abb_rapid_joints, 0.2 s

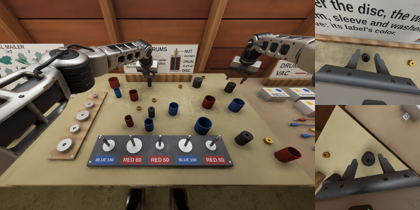R joints 98 34 -122 34 -72 68 -143, 632 -440 922, 20 -15 -97, -61 -79 0, 61. L joints 89 0 -103 35 87 -58 31, 689 48 909, 45 -6 -89, -13 -99 0, 43. Torso joints 387. Base. Head 0 47. Camera 120 0 1259, 68 0 -73, 0 -100 0
T_ROB_R: MoveAbsJ [97.5,33.7,-121.6,34.4,-72.4,68.2,-143.5], vmax, fine, tool0;
T_ROB_R: g_MoveTo 61.0;
T_ROB_L: MoveAbsJ [89.2,0.1,-103.2,34.7,86.6,-58.3,31.4], vmax, fine, tool0;
T_ROB_L: g_MoveTo 43.0;
Set_torso [386.5];
Set_base [0.0,0.0,0.0];
Set_head [0.0,47.0];

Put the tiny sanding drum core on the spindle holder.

T_ROB_L: MoveAbsJ [86.2,-1.1,-103.1,31.8,85.6,-56.1,30.3], vmax, fine, tool0;
